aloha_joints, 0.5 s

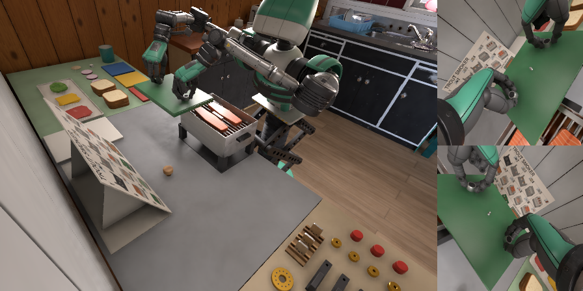R joints 132 52 -102 96 103 -63 10, 581 -162 226, -1 0 -100, 82 57 -1, 13, tips 15 33 124, 24 62 125, 5 60 125, -10 43 56, -22 42 51. L joints 117 31 -81 98 76 -80 50, 556 8 229, 0 0 -100, -95 33 0, 13, tips 15 -31 124, 25 -58 125, 6 -58 125, -10 -43 56, -22 -42 51. Torso joints 173. Base. Camera 904 668 638, -47 -60 -65, -82 57 7
[2.042, 0.534, -1.412, 1.711, 1.335, -1.398, 0.877, 0.13, 0.015, -0.031, 0.124, 0.025, -0.058, 0.125, 0.006, -0.058, 0.125, -0.010, -0.043, 0.056, -0.022, -0.042, 0.051, 2.298, 0.910, -1.778, 1.671, 1.799, -1.105, 0.170, 0.13, 0.015, 0.033, 0.124, 0.024, 0.062, 0.125, 0.005, 0.060, 0.125, -0.010, 0.043, 0.056, -0.022, 0.042, 0.051, 0.173, 0.000, 0.000, 0.000]

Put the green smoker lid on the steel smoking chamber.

[2.012, 0.882, -1.338, 2.030, 1.405, -1.434, 0.832, 0.00, 0.018, -0.056, 0.114, 0.021, -0.043, 0.118, 0.005, -0.048, 0.119, -0.010, -0.043, 0.056, -0.022, -0.042, 0.051, 2.358, 0.804, -1.783, 1.874, 1.707, -1.081, 0.515, 0.00, 0.017, 0.059, 0.113, 0.021, 0.049, 0.120, 0.005, 0.047, 0.118, -0.010, 0.043, 0.056, -0.021, 0.041, 0.052, 0.174, 0.000, 0.000, 0.000]
